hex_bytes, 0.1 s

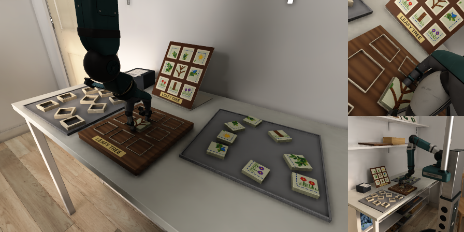R -103 312 504, -1 100 0, 59 1 81, 34, tips 14 10 124, 15 75 125, 6 43 67. Camera 351, 1 50 87, 100 -2 0

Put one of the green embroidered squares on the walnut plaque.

8007FF7DE80080080088080080080080083680080180081E
